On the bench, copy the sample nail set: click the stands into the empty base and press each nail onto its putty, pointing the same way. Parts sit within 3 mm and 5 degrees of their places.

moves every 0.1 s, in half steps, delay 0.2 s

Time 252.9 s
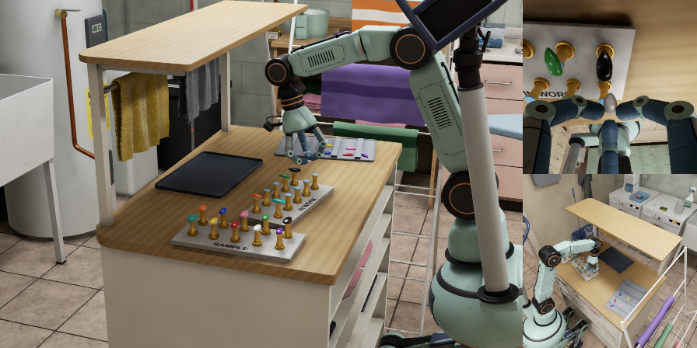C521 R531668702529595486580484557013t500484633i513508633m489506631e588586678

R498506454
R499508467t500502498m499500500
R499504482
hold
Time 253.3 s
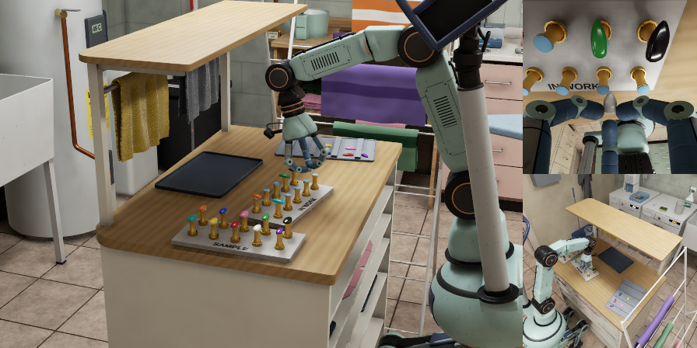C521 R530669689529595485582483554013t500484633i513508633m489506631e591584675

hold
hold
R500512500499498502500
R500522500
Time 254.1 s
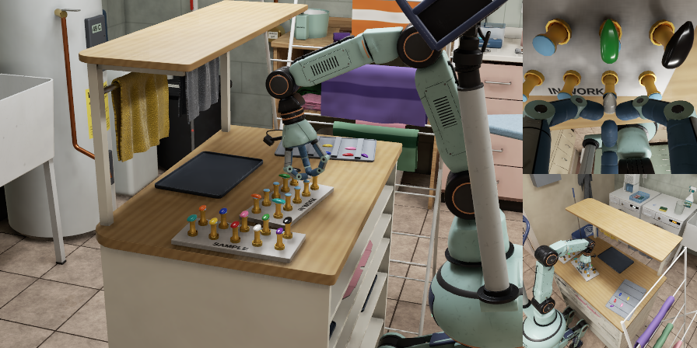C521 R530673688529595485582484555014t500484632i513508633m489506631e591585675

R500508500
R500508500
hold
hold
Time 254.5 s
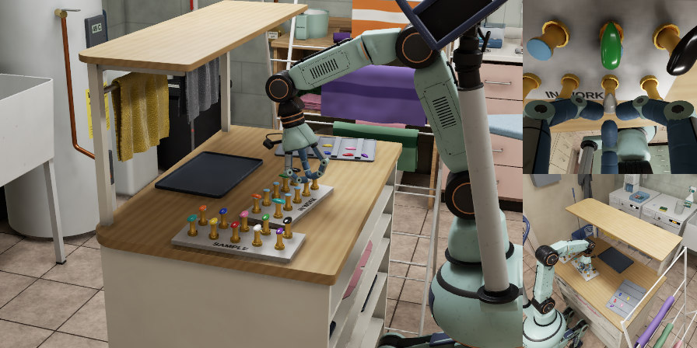C521 R530675688529595485581484556014t500484632i513508632m489506631e590585675

hold
Rt500501499i499498499
Rt500501500i500499500
Rt500498500i502501500m498501500
Rt500497500i503501500m497502500
hold
Ri502501501
R500496500i502501501
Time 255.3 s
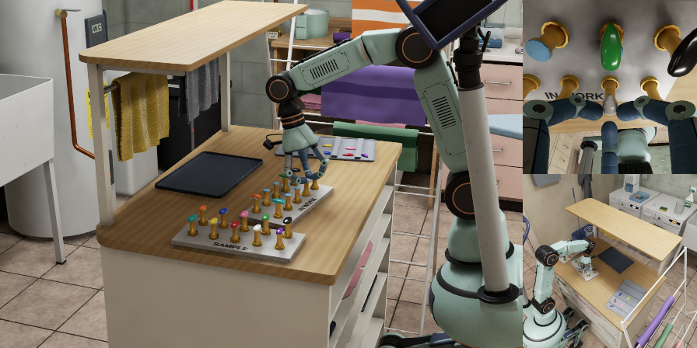C521 R530675688529595485581484556017t500482632i514509632m487507631e590585675

R500490500m498501501
R500482500
R500478500m498501501
R500482500t500500501m499501501
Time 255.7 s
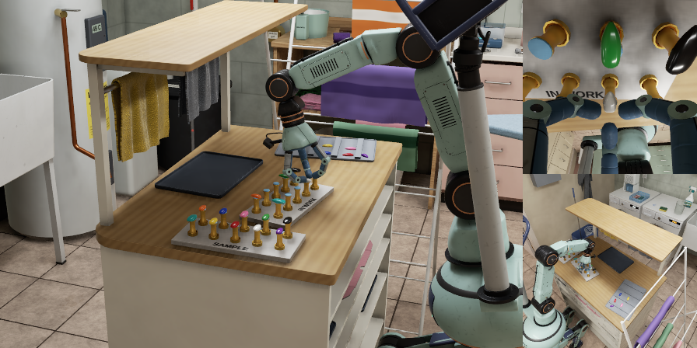C521 R530674688529595485581484556021t500481632i516510632m485508631e590585675

R500490500
hold
hold
R497502503506500511500t500505500i496497500m504498500
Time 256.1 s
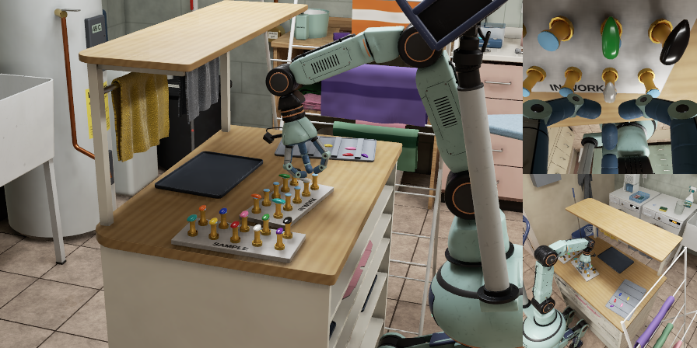C521 R530671688529595485581484556022t500481633i516510632m484509632e591584674

R492502503514500523500
R494502504517500527500t500505500i496497500m504498500
R494504504515500526500t500504500i496497500m504498500
R495508502508500517500t500504500i496498500m504498500
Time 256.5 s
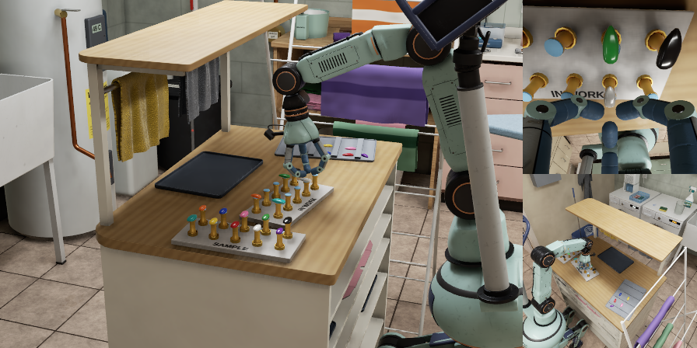C521 R529671688518598492583490555014t500485633i513508633m487508632e596583673

R498512499504500506500t500501499i497499499m502499499
R500514500t500502500i498499500m502499500
R500512500t500502499i497498499m502498499
R500510500t500499500i501500500m499500500
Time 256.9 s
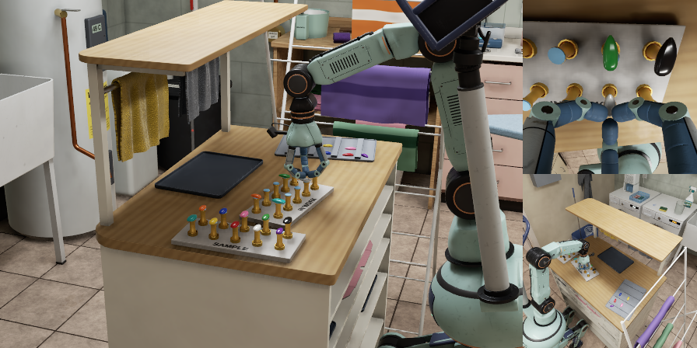C521 R528673689508600497583495555007t500489633i510506633m490506632e602581671

R500510500t500502499i497498498m503498498
Rt500500501i501500501m500500501
R500508500t500500501i499499501m501500500
Rt500501500i497498499m503499498
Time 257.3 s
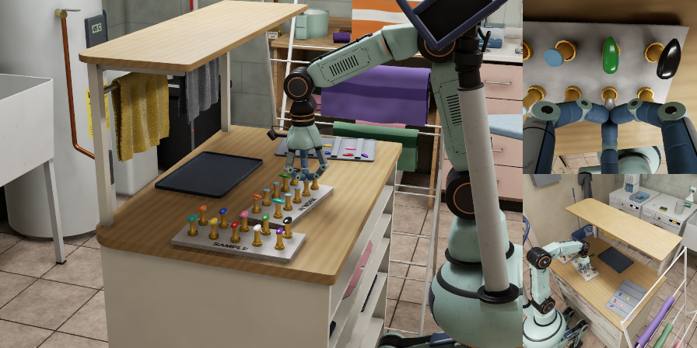C521 R528675689508600497583495555003t500490631i508505631m492505631e601581671

Rt500503499i496497498m505497497
Rt500502499
R503508499i497498499m503498498
R503506499t500501500i498499499
R502500501t500499501i501501500m500501500
R502492501t500494502i506504502m494504501
R500484500t500490503i510506503m491506502
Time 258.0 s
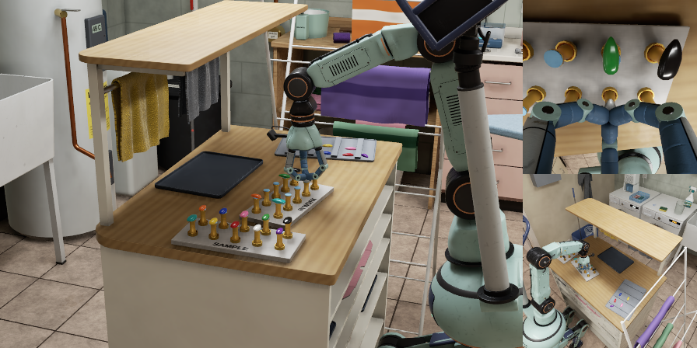C521 R528675689508600497583495555000t500491630i506503630m493504630e601581671

R500478504t500491502m491505502
R508480527499498497500
R515486557500494496500
R519494582499488493500
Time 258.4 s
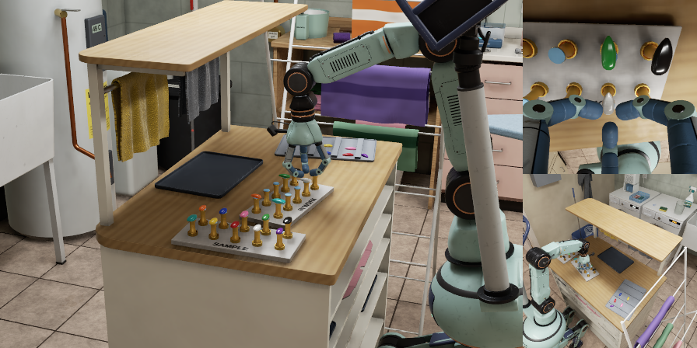C521 R528671690508600497583495555019t500482633i515508633m485509632e602581671

R522500595499486493500
R523504599499486493500
R524506600501488494500
R524508600501488494500
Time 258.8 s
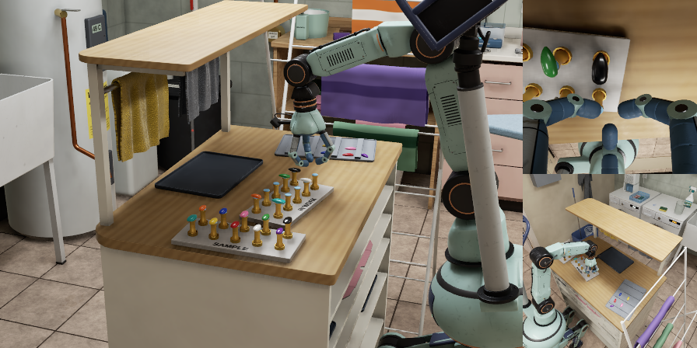C521 R533670708513599497578492562022t500480633i516509633m483510633e599582673

R524508602501488494500
R524510602499488493500
R524512602499490493500
R524512600501490494500
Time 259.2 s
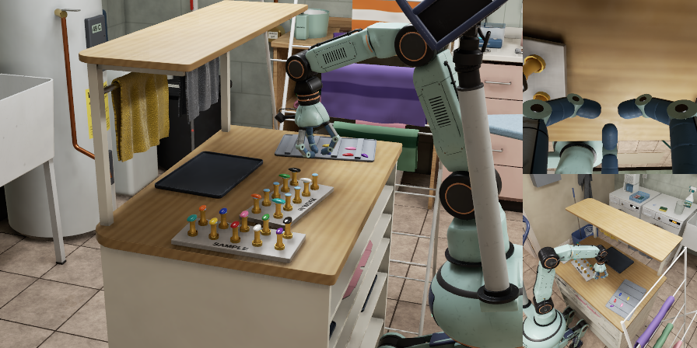C521 R538672731518598497572489569022t500480633i516509633m483510633e593585680

R524512600501490494500
R523512599501490494500
R523512599501488494500
R524514600499488493500
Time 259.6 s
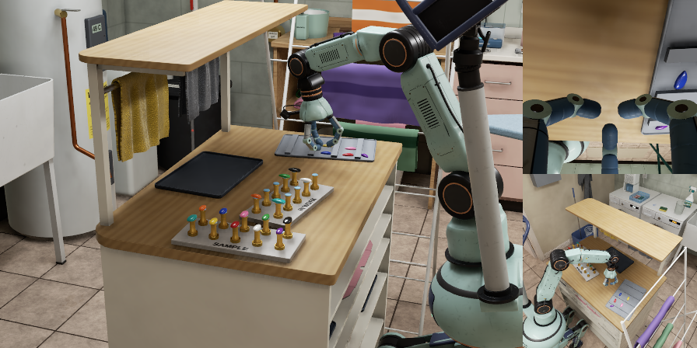C521 R543674753523597497566487574022t500480633i516509633m483510633e586591692

R524516600499488493500
R522516595499488493500
R521514588499488493500
R518514573499488493500
